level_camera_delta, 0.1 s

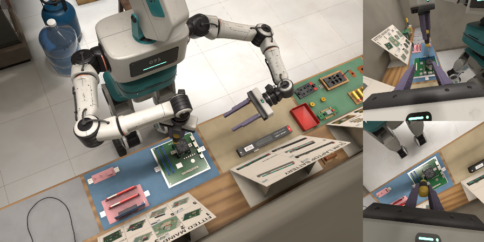R 80 1101 446, 2 100 0, 98 -1 -22, 28. L 307 1109 521, -80 43 -41, -45 0 89, 58. Base. Camera 1335, 8 90 42, 100 -9 0

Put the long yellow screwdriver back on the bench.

R517490504504490490472 L500500500 B500500500
